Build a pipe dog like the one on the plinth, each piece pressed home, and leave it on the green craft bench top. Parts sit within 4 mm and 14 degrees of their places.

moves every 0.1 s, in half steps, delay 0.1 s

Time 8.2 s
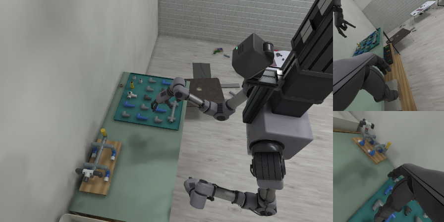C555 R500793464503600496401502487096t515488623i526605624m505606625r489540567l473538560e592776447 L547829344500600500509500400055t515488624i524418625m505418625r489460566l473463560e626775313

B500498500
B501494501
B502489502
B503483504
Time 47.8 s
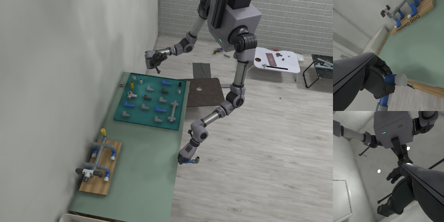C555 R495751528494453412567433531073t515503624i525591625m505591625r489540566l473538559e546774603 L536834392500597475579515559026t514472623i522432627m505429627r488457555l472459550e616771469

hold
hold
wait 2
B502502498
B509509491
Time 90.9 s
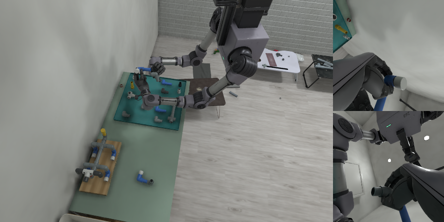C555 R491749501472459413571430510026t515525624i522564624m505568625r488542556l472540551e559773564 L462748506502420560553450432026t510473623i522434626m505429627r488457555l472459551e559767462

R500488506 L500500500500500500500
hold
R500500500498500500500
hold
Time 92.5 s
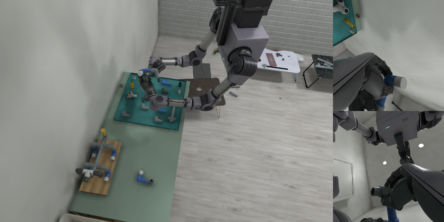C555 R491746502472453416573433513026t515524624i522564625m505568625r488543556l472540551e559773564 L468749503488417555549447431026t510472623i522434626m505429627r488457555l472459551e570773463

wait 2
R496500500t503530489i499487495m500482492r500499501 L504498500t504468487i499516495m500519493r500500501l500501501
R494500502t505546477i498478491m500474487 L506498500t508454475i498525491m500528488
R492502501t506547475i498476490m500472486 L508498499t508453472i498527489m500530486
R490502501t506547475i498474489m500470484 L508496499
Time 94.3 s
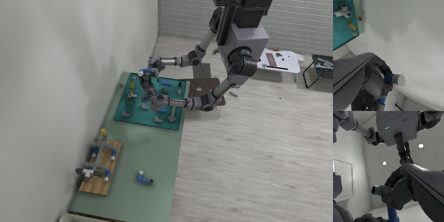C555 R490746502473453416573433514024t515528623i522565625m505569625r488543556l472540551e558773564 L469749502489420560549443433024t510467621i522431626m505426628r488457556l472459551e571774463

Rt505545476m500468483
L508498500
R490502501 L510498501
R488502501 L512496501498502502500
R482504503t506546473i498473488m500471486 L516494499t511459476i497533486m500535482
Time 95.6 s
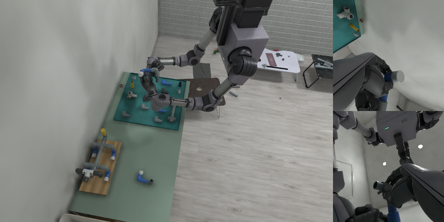C555 R488746502474452416574434514023t518537621i523574626m505577627r488543556l472540551e555772564 L471749502489422562549442435024t514463621i523426627m505423629r488457556l472459551e573774463

R494504504 L506496500
R500504502 L498498502
R506502500 L492500501
R510498501 L492500501
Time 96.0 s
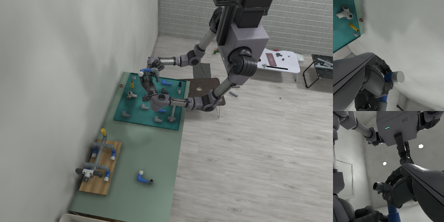C555 R489746502473453416574434514023t517535622i523572626m505575627r488543556l472540551e556772564 L470749502490422561549442435024t513465621i523428626m505424629r488457556l472459551e572774463

R508498500t506542475i498471489m500468486 L492500500i497533487
L494500500i498530488m500533483
R502500500t507546473i498475490m500472487
Lt512456475i498528489m500531485
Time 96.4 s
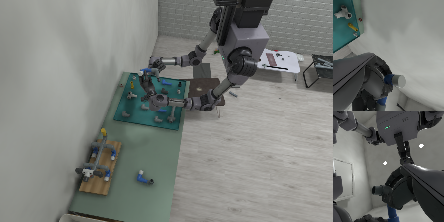C555 R490746502472453416573433513024t515529623i522566625m505570626r488543556l472540551e559773564 L469749502491422561548443434024t511469622i522433626m505428628r488457556l472459551e570773462

hold
Rt506537482i498481493m500479491 Lt512458477i498526490m500530486r500500499
Rt502514496i499493498m500492498 Lt511464483i498522492m500526488
R500502500t500499500i500501500m500500501 Lt510471488i498518494m500522491
Rm500501500 L500500500t509475491i499516495m500519492
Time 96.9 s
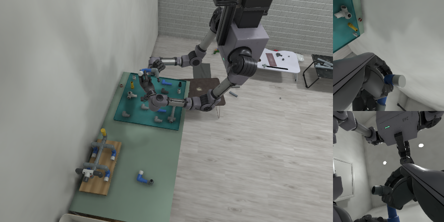C555 R490746502472453416573433513025t515528624i522566625m505570626r488543556l472540551e559773564 L469749502491422561548443434024t511470622i522433626m505428628r488457555l472459551e570773462

R502502502i500501500 Lt509478492i499514496m500518493
R503504508t500501499i500501500m500501499 Lt507480493i499513496m500516494
R503508514t500495500i500504500m500503499r500498504l500499503 Lt503480494i499512497m500513496
R505512520t500492501i501507500m500506500r500497506l501498505 L500502498t501481494m500512496
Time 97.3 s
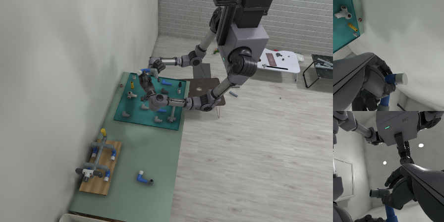C555 R491747503472453416573433513027t515527623i522568626m505572626r488543556l472540551e559773565 L469749502491422562548442434026t517472623i522432626m505430627r488457555l472459551e570773462

R508516527t500490501i501509500m500509500r500497507l501498506 L500508496496498500500t500488497i499509498m500509497
R510516529t500489501i501510500m500510500r500499506l500499505 L497522490490494499500
R510514527t500489501i501511500m500511500r500500504 L493540482482490501500t501488497i499508498m500508498
R507510518t500488500i501511500m500511500r500500503l500500502 L490560467470486500500
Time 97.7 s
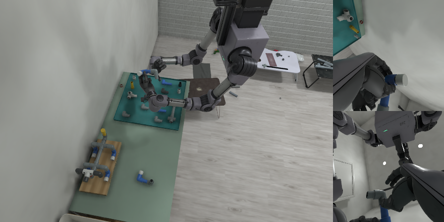C555 R492749508472453416573433513046t515518624i523577626m505580626r489540563l473538557e560774569 L469751501490424564549440437027t515473624i522433626m505430627r488457555l472459551e570773461

R503504508t500489500i501511500m500511500 L491578455462482502500
R500502502m500506500l500500501 L492592439454478503500t501485496i499508498m500509497
L492602429448478503500t501483495i499509498m500510497
Ri500501500m500499500 L497602418442480502500t501482495
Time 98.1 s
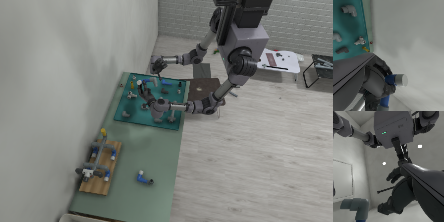C555 R493751511472453416573433513073t515504625i524590626m505593626r489540566l473538559e561775571 L466771491480448583558426467027t515473623i522433626m505430627r488457555l472459551e574775454

Rm500498500 L499596412442482504500
L504588408442484504500
L510584404442486502500
L514576401442488502500
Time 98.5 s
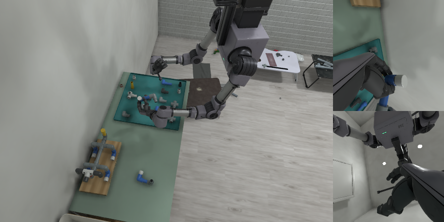C555 R493751511472453416573433513073t515503625i525591626m505591626r489540566l473538559e561775571 L466791474471481594562421503026t514473623i522433626m505430627r488457555l472459551e577775448

L517574393440490504500
L521564393440494502500
L525558393440498502500
L527552395440502502500
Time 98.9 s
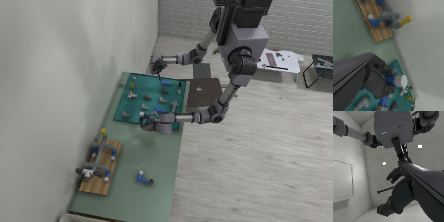C555 R493751511472453416573433513073t515503625i525591626m505591626r489540566l473538559e561775571 L470808451465522591562433540026t514473623i522433626m505430627r488457555l472459551e582775441

L531548396440504500500
L533542394438506498500
L534534398438508496500
L536528400440510496500
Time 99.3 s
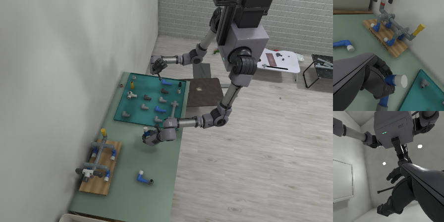C555 R493751511472453416573433513073t515503625i525591626m505591626r489540566l473538559e561775571 L476820428467560573564457564026t514473623i522433626m505430627r488457555l472459551e586774435

L539522396438514494500
L538512400440516492500m500509498
L536506402440516490500
L536500404441516488500
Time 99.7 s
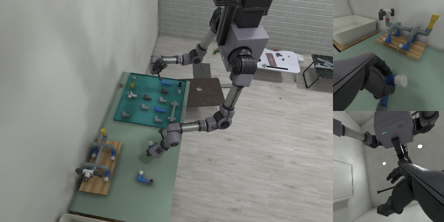C555 R493751511472453416573433513073t515503625i525591626m505591626r489540566l473538559e561775571 L485826404476587542570485570026t514473623i522433626m505429627r488457555l472459551e591773430

L536494406441518488500
L535490414445518487500
L533486420447518485500
L526484435455516487500
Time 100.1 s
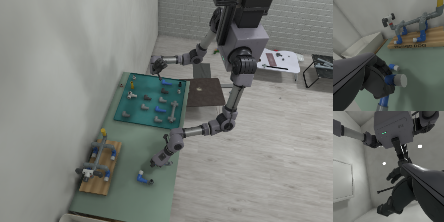C555 R493751511472453416573433513073t515503625i525591626m505591626r489540566l473538559e561775571 L494825380490599499580509560026t514472623i522433626m505429628r488457555l472459551e595771424

L519484449465512490500
L514488465477508491500
L507492480486506495500
L503496490492502498500
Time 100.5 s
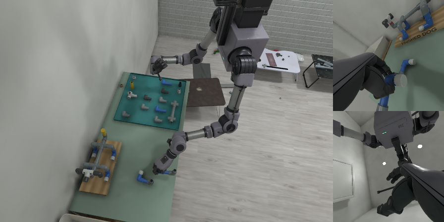C555 R493751511472453416573433513073t515503625i525591626m505591626r489540566l473538559e561775571 L499822370496597477585515550026t514472623i522433626m505429628r488457555l472459551e597770422

hold
hold
hold
hold
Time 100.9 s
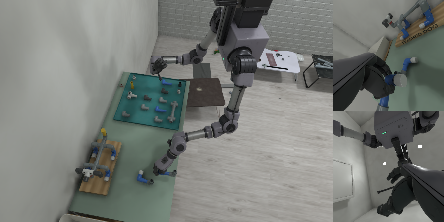C555 R493751511472453416573433513073t515503625i525591626m505591626r489540566l473538559e561775571 L499822369497597475586516549026t514472623i522433626m505429628r488457555l472459551e597770422

B504506497
B510517493
B518529489
B524539485
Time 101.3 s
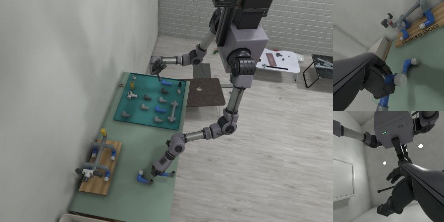C555 R491751508471454416573433512073t515503625i525591626m505591626r489540566l473538559e560775568 L495822367496597475586516548026t514473623i522433626m505429628r488457555l472459551e594770420

B528547482
B531551480
B533553479
B531550480
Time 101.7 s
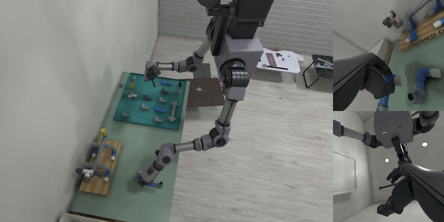C555 R480751492466453418573433508073t515503625i525591626m505591626r489540566l473538559e553775550 L476822350495597475589516543026t514472623i522433626m505429628r488457555l472459551e580770400

B529547481
B524539484
B519531488
Lt502483495i500508498m500510497 B512520492
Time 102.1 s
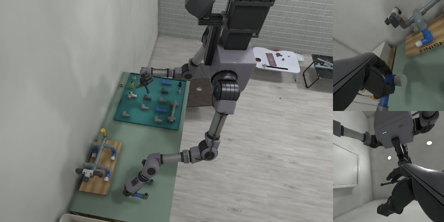C555 R469751479462453420574433504073t515503625i525591626m505591626r489540566l473538559e545775532 L457821337494597475591516539026t514472623i522433626m505429628r488457555l472459551e563770380

hold
hold
hold
hold
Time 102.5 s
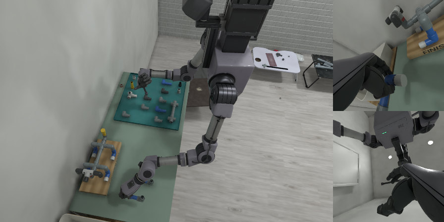C555 R467751477461453420574433503073t515503625i525591626m505591626r489540566l473538559e542775527 L454822336493597476591516538026t514472623i522433626m505429628r488457555l472459551e558770375

hold
hold
hold
hold
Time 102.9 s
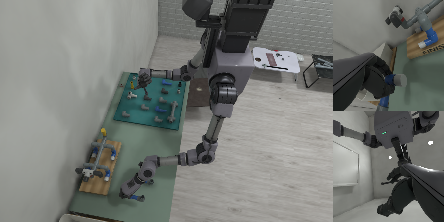C555 R467751477461453421574433503073t515503625i525591626m505591626r489540566l473538559e542775527 L454822336493597475591516538026t514472623i522433626m505429628r488457555l472459551e558770376

L500516498
L500536496
L500560496
L500576496
